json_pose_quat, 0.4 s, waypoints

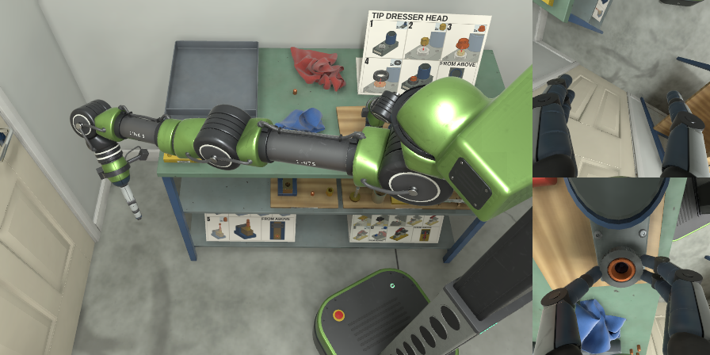R 499 -101 83, -1 0 -100, -91 42 1, 49, tips 0 -34 144, 12 33 146, -12 32 146. L 530 683 288, 0 0 -100, -100 0 0, 126, tips 0 75 145, 12 -74 147, -12 -74 147. Base. Camera -182 657 1369, 46 -25 -85, -47 -88 0
{"right": {"position": [0.499, -0.101, 0.083], "rotation": [0.002, 0.537, -0.844, -0.002], "gripper": 0.049, "thumb": [0.000, -0.034, 0.144], "index": [0.012, 0.033, 0.146], "middle": [-0.012, 0.032, 0.146]}, "left": {"position": [0.530, 0.683, 0.288], "rotation": [0.002, 0.707, -0.707, 0.000], "gripper": 0.126, "thumb": [0.000, 0.075, 0.145], "index": [0.012, -0.074, 0.147], "middle": [-0.012, -0.074, 0.147]}, "base": [0.000, 0.000, 0.000]}

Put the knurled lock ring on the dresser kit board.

{"right": {"position": [0.499, -0.101, 0.096], "gripper": 0.034, "thumb": [0.000, -0.013, 0.139], "index": [0.012, 0.015, 0.142], "middle": [-0.012, 0.015, 0.142]}}
